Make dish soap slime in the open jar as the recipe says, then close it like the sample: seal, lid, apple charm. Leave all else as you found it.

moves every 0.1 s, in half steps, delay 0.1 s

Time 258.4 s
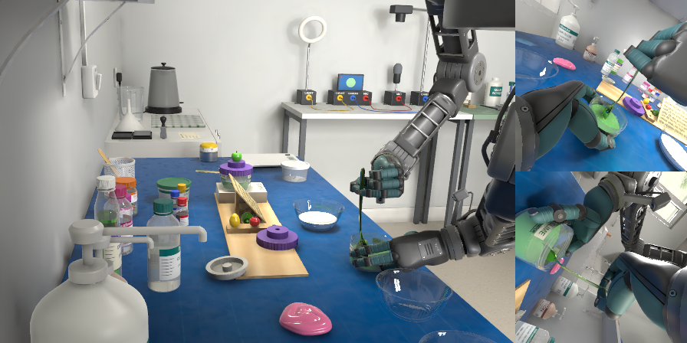C514 R548566490414503449551492414000t518539605i520550606m507545563r490543556e630513590 L560599490442545568576501565070t515494624i524409625m506408625r490457556e585528405

R546500486
R527500453
R496500448
R465498475
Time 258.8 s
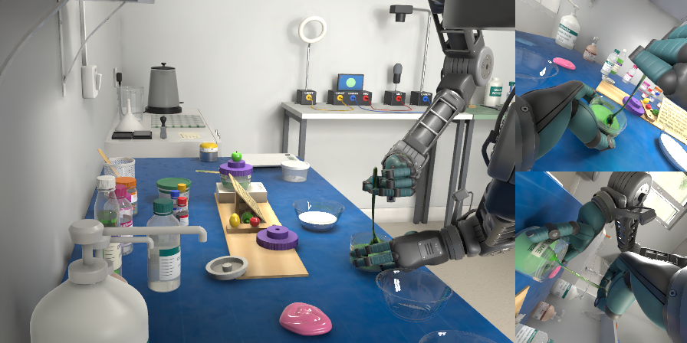C514 R554566486414503449551492414000t518539605i520550606m507545563r490543556e633514586 L560599490442546568576501565070t515494624i524409625m506409625r490457556e585528405

R454500514
R473500547
R504500554
R535500525
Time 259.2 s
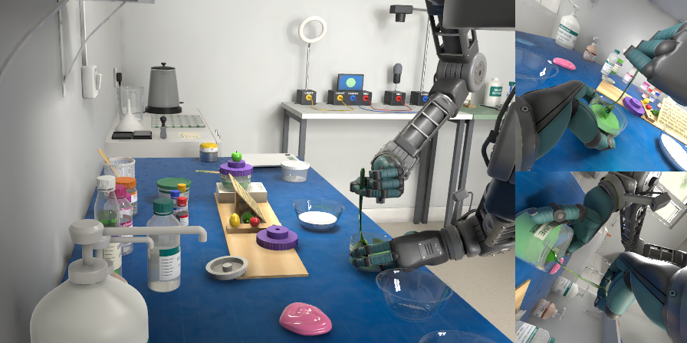C514 R548566490414503449551492414000t518539605i520550606m507545563r490543556e630513589 L560599490442546568576501565070t515494624i524409625m506408625r490457556e585528405

R547500484
R527500453
R496500448
R464500477
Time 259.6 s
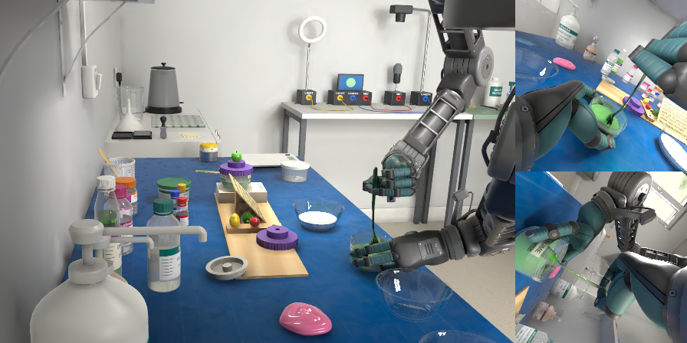C514 R554566486414503449551492414000t518539605i520550606m507545563r490543556e633514586 L560599490442546568576501565070t515494624i524409625m506409625r490457556e585528405

R454500514
R475500546
R504500552
R535500525
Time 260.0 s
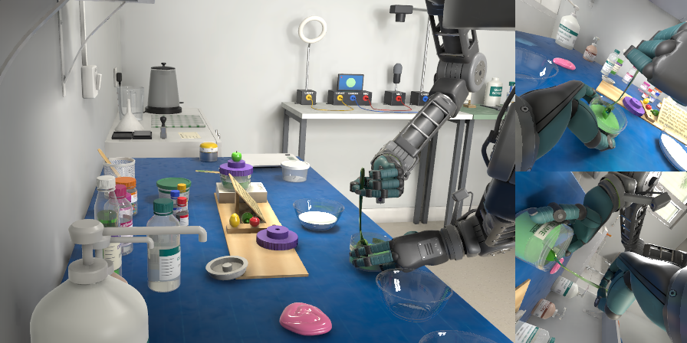C514 R548566490414503449551492414000t518539605i520550606m507545563r490543556e630513589 L560599490442545568576501565070t515494624i524409625m506408625r490457556e585528405

R545498490
R534500479
R512500491
hold
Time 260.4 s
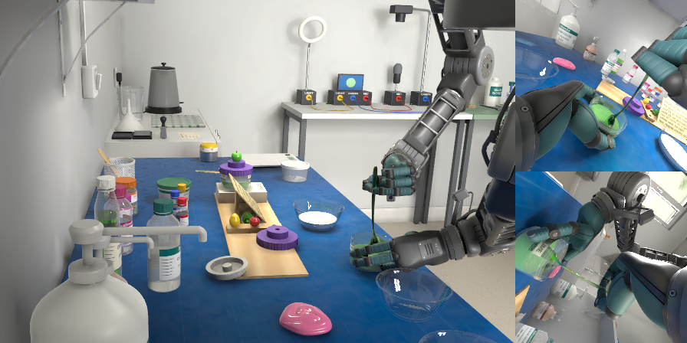C514 R555566489414503449551492414000t518539605i520550606m507545563r490543556e634511588 L560599490442546568576501565070t515494624i524409625m506409625r490457556e585528405

hold
hold
hold
hold
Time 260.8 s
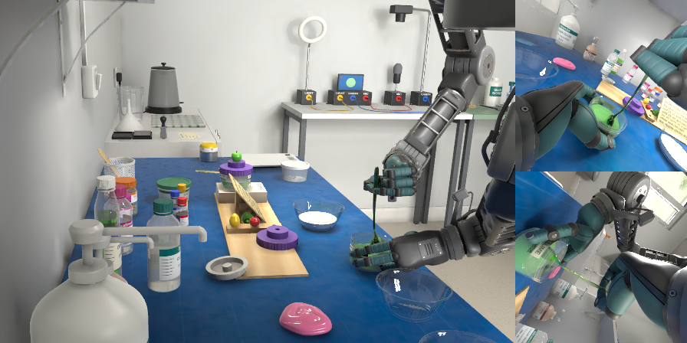C514 R555566489414503449551492414000t518539605i520550606m507545563r490543556e634511588 L560599490442546568576501565070t515494624i524409625m506409625r490457556e585528405

hold
hold
R494500474
R484500455
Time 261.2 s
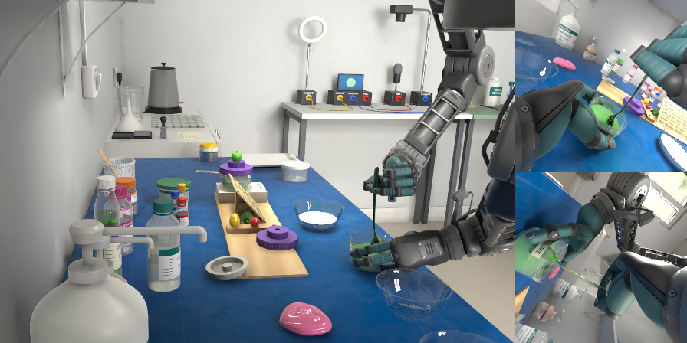C514 R555566489414503449551492414000t518539605i520550606m507545563r490543556e634512587 L560599490442546568576501565070t515494624i524409625m506408625r490457556e585528405

R465500473
R456500512
R473500547
R504500554
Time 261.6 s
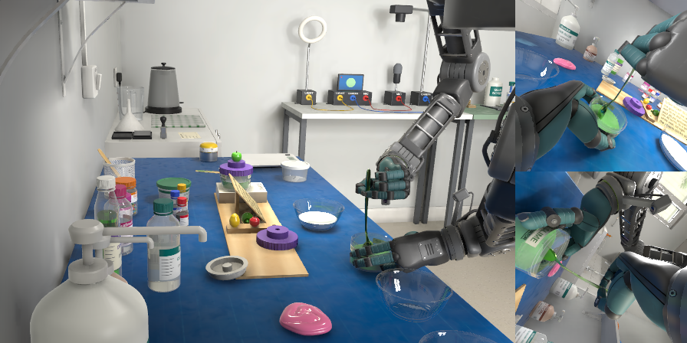C514 R548566487414503449551492414000t518539605i520550606m507545563r490543556e629515588 L560599490442546568576501565070t515494624i524409625m506409625r490457556e585528405

R535500525
R547500484
R525500453
R496500448
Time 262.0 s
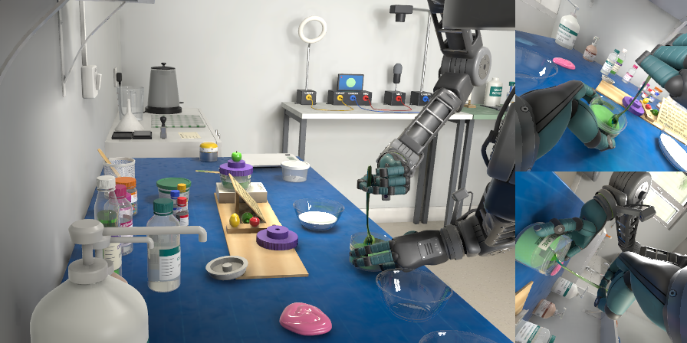C514 R554566489414503449551492414000t518539605i520550606m507545563r490543556e634513587 L560599490442546568576501565070t515494624i524409625m506409625r490457556e585528405

R464500477
R456500514
R475500546
R504500552e501478533
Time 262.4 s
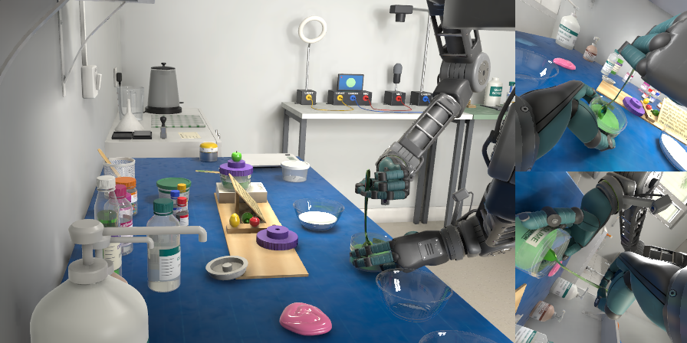C514 R548566487414503449551492414000t518539605i520550606m507545563r490543556e629515588 L560599490442546568576501565070t515494624i524409625m506409625r490457556e585528405

R533500524
R544498486
R527500453
R496500448
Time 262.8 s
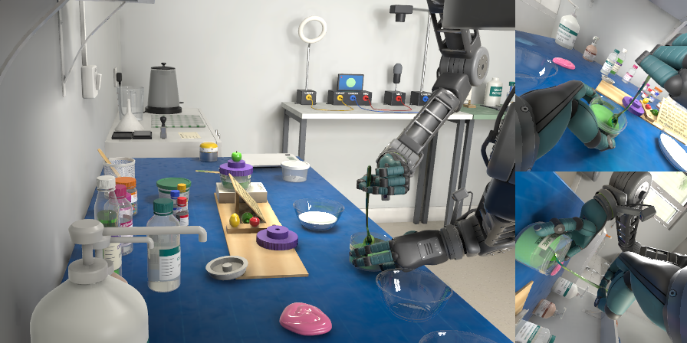C514 R554566489414503449551492414000t518539605i520550606m507545563r490543556e633512588 L560599490442545568576501565070t515494624i524409625m506409625r490457556e585528405

R465500475
R453500516
R475500546
R506500553t502515491i503487492
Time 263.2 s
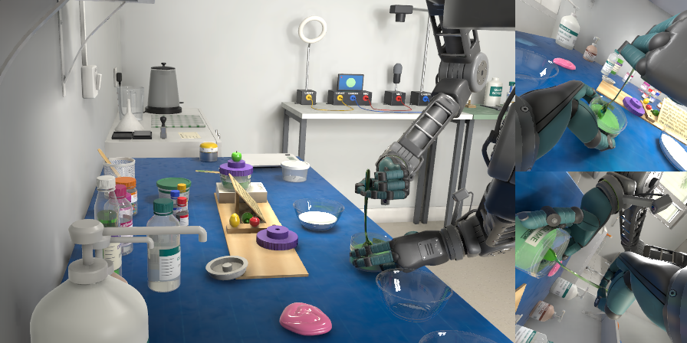C514 R548566487414503449551492414000t518539605i520550606m507545563r490543556e629515588 L560599490442546568576501565070t515494624i524409625m506409625r490457556e585528405

R535500525
R544500486
R525500453
R496500448
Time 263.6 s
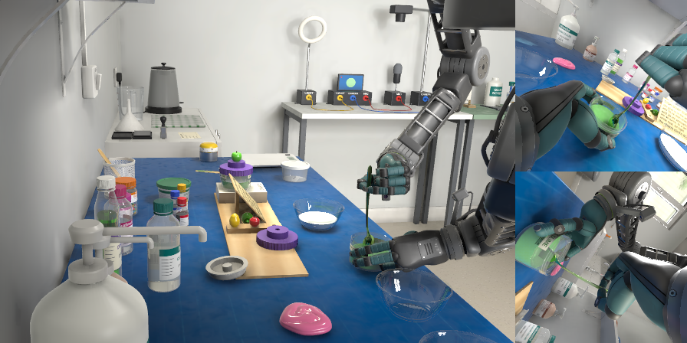C514 R554566489414503449551492414000t518539605i520550607m507545563r490543556e633513588 L560599490442546568576501565070t515494624i524409625m506409625r490457556e585528405

R467498476
R455500516
R473500547
R504500552
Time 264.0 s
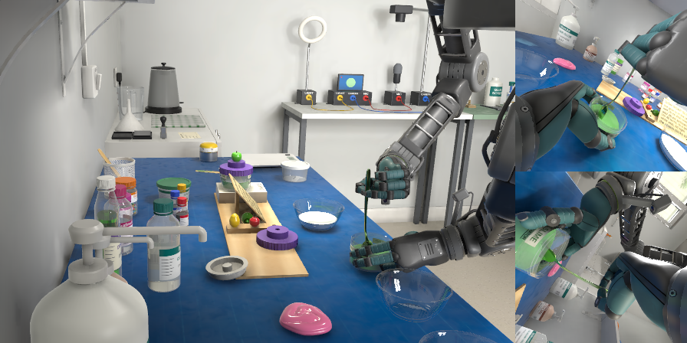C514 R548566487414503449551492414000t518539605i520550607m507545563r490543556e629515588 L560599490442546568576501565070t515494624i524409625m506409625r490457556e585528405

R534500522
R546500486
R527500455
R496500448
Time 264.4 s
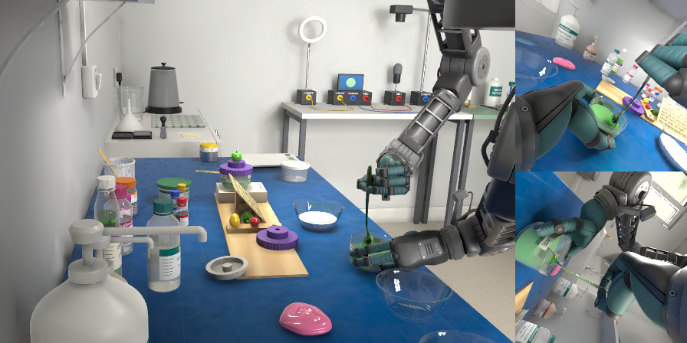C514 R554566489414503449551492414000t518539605i520550607m507545563r490543556e633512588 L560599490442546568576501565070t515494624i524409625m506409625r490457556e585528405

R465500475
R454500514
R475500546
R504500552
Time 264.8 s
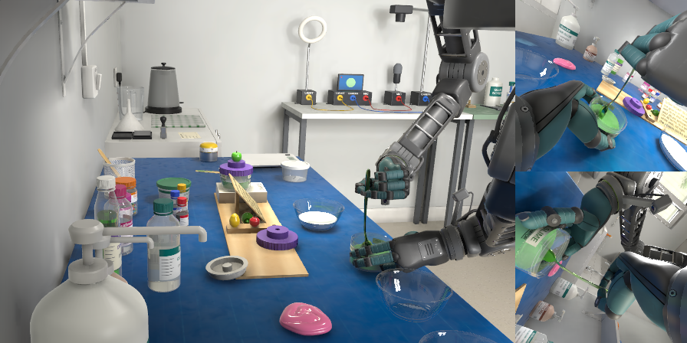C514 R548566487414503449551492414000t518539605i520550607m507545563r490543556e629515588 L560599490442546568576501565070t515494624i524409625m506409625r490457556e585528405

R535500525
R544500486
R527500455
R496500448
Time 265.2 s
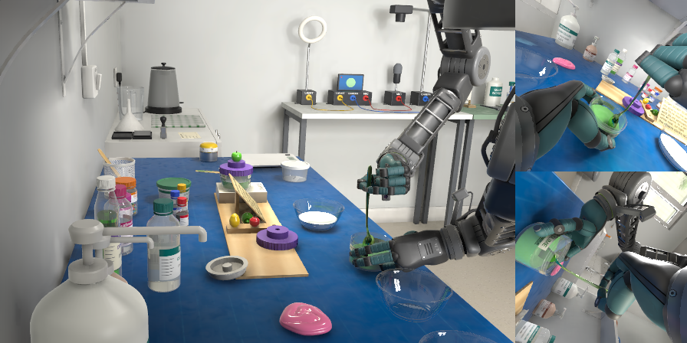C514 R554566489414503449551492414000t518539605i520550607m507545563r490543556e633512587 L560599490442546568576501565070t515494624i524409625m506409625r490457556e585528405

R467498476
R454500514
R473500545
R504500554
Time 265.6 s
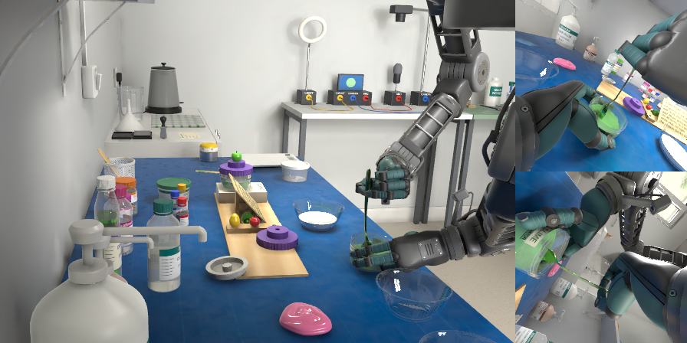C514 R548566487414503449551492414000t518539605i520550607m507545563r490543556e629515588 L560599490442546568576501565070t515494624i524409625m506409625r490457556e585528405

R535500525
R547500491
R534500479
R512500491
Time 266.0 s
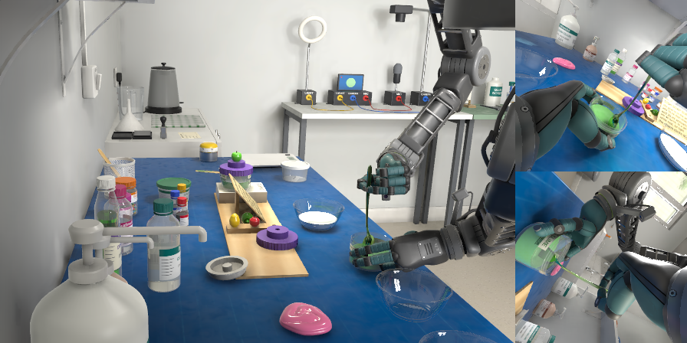C514 R555566490414503449551492414000t518539605i520550607m507545563r490543556e634511588 L560599490442546568576501565070t515494624i524409625m506409625r490457556e585528405

hold
hold
hold
hold
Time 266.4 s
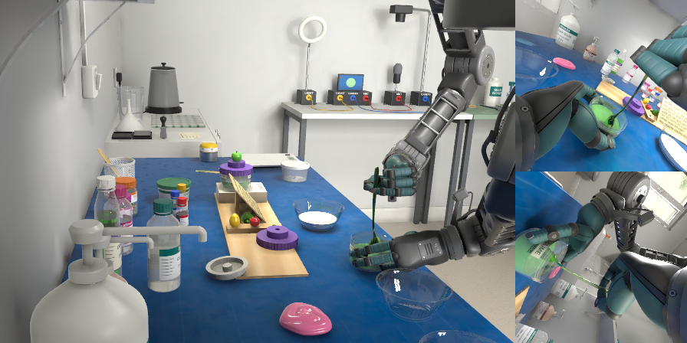C514 R555566490414503449551492414000t518539605i520550607m507545563r490543556e634511588 L560599490442546568576501565070t515494624i524409625m506409625r490457556e585528405

hold
hold
R494500474
R482500455
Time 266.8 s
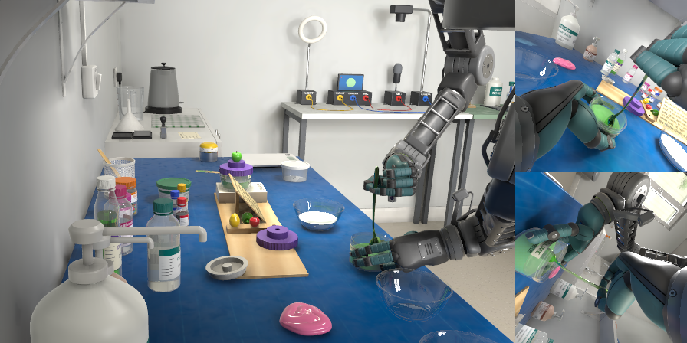C514 R555566489414503449551492414000t518539605i520550607m507545563r490543556e633512587 L560599490442546568576501565070t515494624i524409625m506408625r490457556e585528405

R465500473
R456500512
R475500547
R504500554
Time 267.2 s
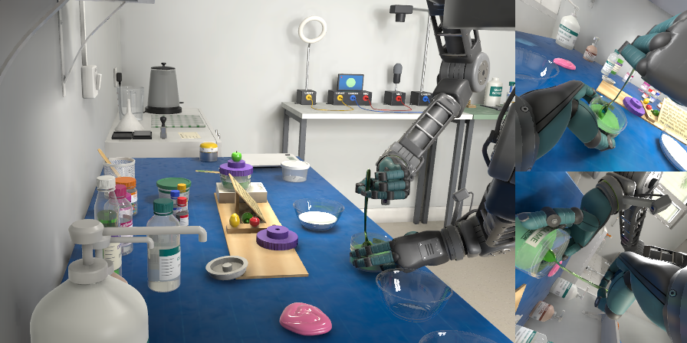C514 R548566487414503449551492414000t518539605i520550607m507545563r490543556e629515588 L560599490442546568576501565070t515494624i524409625m506409625r490457556e585528405

R535500525
R545500484
R525500453
R496500448
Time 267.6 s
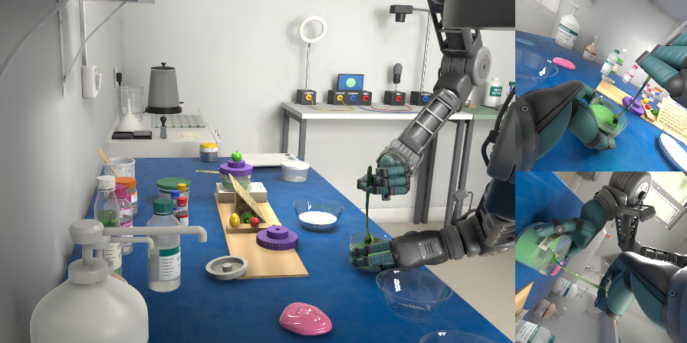C514 R553566490414503449551492414000t518539605i520550607m507545563r490543556e633512589 L560599490442545568576501565070t515494624i524409625m506409625r490457556e585528405

R466498478
R456500514
R473500545
R504500552
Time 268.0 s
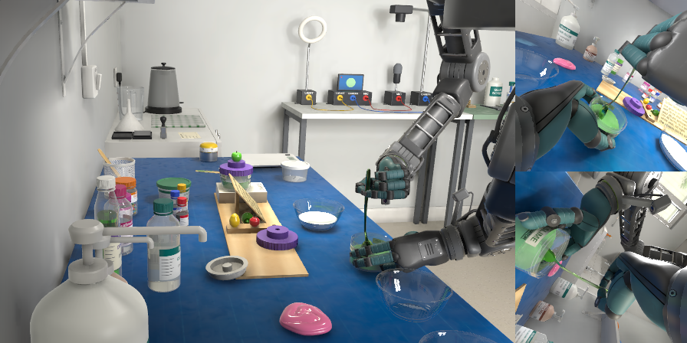C514 R548566487414503449551492414000t518539605i520550607m507545563r490543556e629515588 L560599490442546568576501565070t515494624i524409625m506409625r490457556e585528405

R535500525
R546500486
R525500454
R496500448
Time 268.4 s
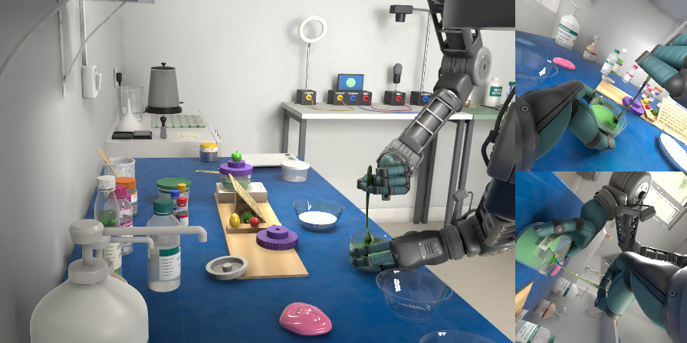C514 R554566489414503449551492414000t518539605i520550607m507545563r490543556e634512587 L560599490442546568576501565070t515494624i524409625m506409625r490457556e585528405

R465500475
R456500514
R473500545
R504500552
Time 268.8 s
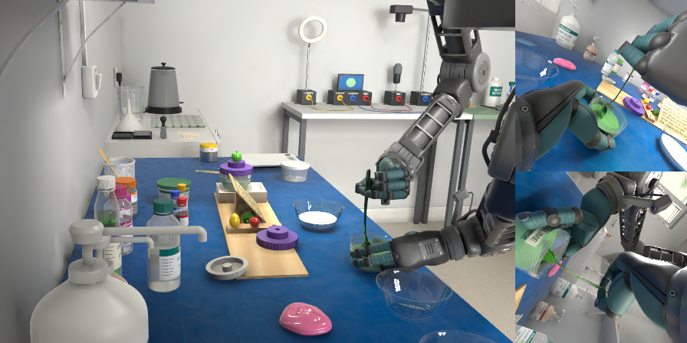C514 R548566487414503449551492414000t518539605i520550607m507545563r490543556e629515588 L560599490442546568576501565070t515494624i524409625m506409625r490457556e585528405

R535500525
R546500486
R525500454
R496500448
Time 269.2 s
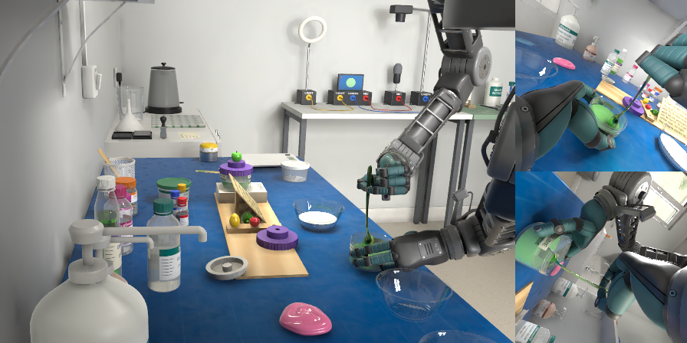C514 R554566489414503449551492414000t518539605i520550607m507545563r490543556e634512587 L560599490442546568576501565070t515494624i524409625m506409625r490457556e585528405

R465500475
R456500514
R475500547e481492530
R504500552
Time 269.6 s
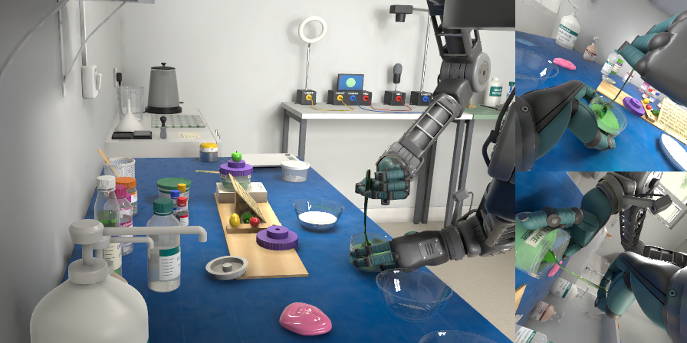C514 R549566485414503449551492414000t518539605i520550607m507545563r490543556e630515586 L560599489442546568576501565070t515494624i524409625m506409625r490457556e585528405

R533500524
R544498486
R527500453
R496500448
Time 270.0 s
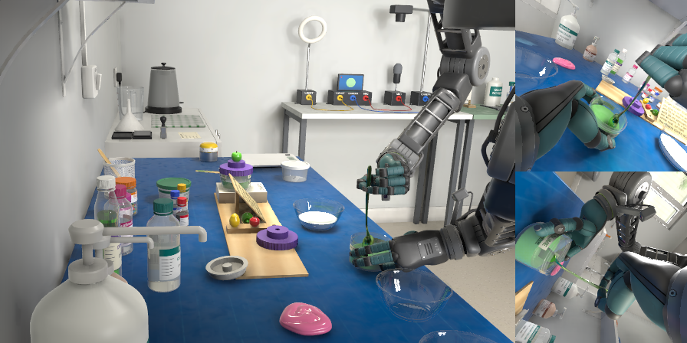C514 R554566489414503449551492414000t518539605i520550607m507545563r490543556e633512587 L560599490442546568576501565070t515494624i524409625m506409625r490457556e585528405

R467500476
R454500514
R475500546
R504500552
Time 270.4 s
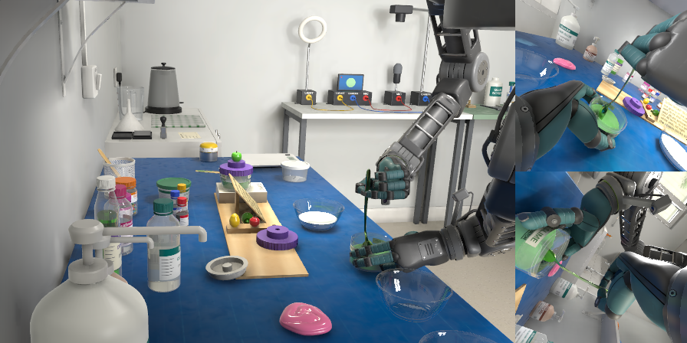C514 R548566486414503449551492414000t518539605i520550607m507545563r490543556e629515588 L560599490442546568576501565070t515494624i524409625m506409625r490457556e585528405

R535500525
R544500486
R525500454
R496500448
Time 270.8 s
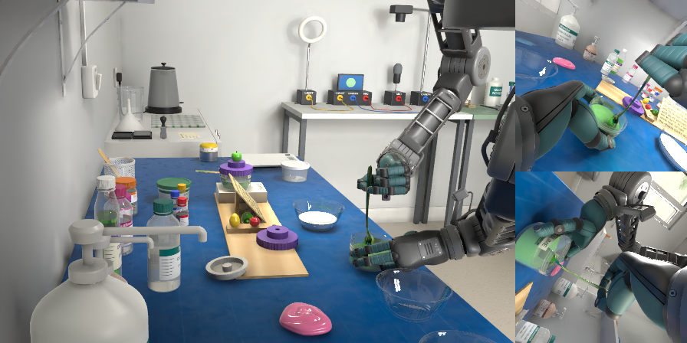C514 R554566489414503449551492414000t518539605i520550607m507545563r490543556e633512587 L560599490442546568576501565070t515494624i524409625m506409625r490457556e585528405

R467498476
R456500514
R473500545
R504500554
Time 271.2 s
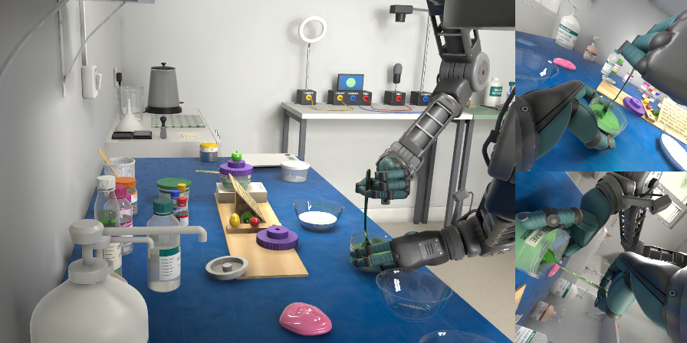C514 R549566485414503449551492414000t518539605i520550607m507545563r490543556e630515586 L560599489442546568576501565070t515494624i524409625m506409625r490457556e585528405

R535500525
R547500491
R534500479
hold
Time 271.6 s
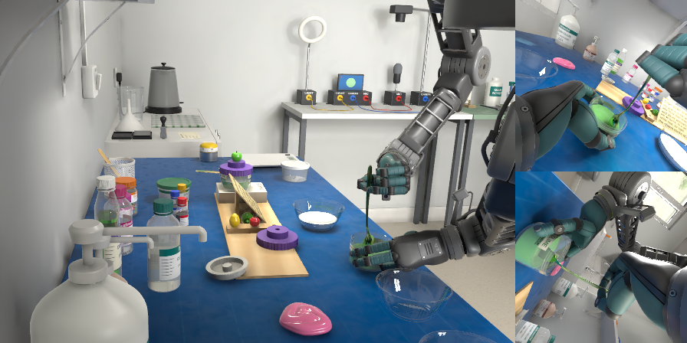C514 R555566490414503449551492414000t518539605i520550607m507545563r490543556e634511588 L560599490442546568576501565070t515494624i524409625m506409625r490457556e585528405

hold
hold
hold
hold
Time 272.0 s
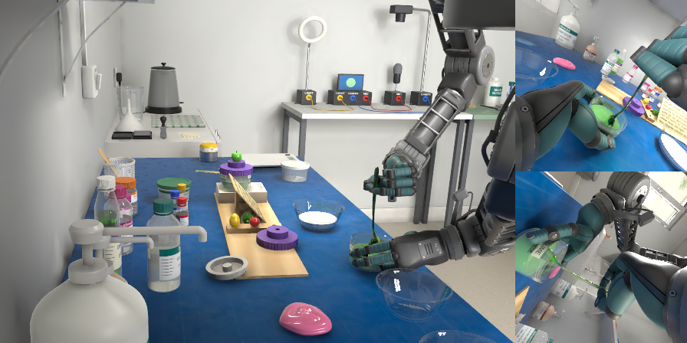C514 R555566490414503449551492414000t518539605i520550607m507545563r490543556e634511588 L560599490442546568576501565070t515494624i524409625m506409625r490457556e585528405

hold
hold
hold
R494500474
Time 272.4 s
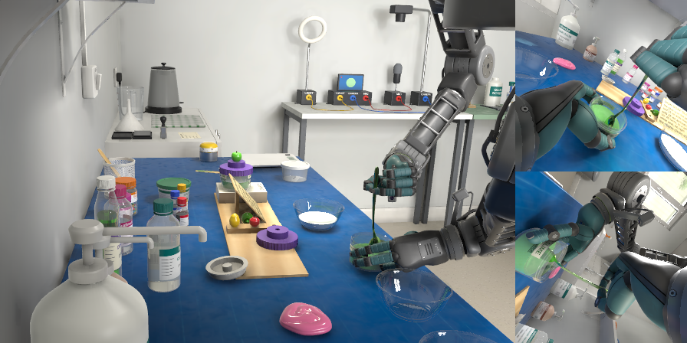C514 R555566490414503449551492414000t518539605i520550607m507545563r490543556e634511588 L560599490442546568576501565070t515494624i524409625m506409625r490457556e585528405

R484500455
R465498473
R454500512
R473500545
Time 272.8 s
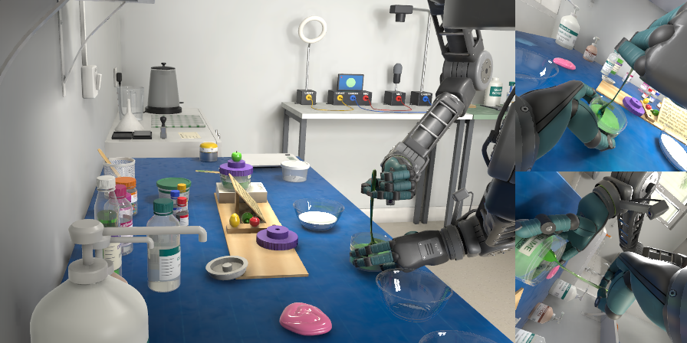C514 R550566484414503449551492414000t518539605i520550607m507545563r490543556e630515586 L560599489442546568576501565070t515494624i524409625m506409625r490457556e585528405

R504500552
R535500525
R546500486
R527500455
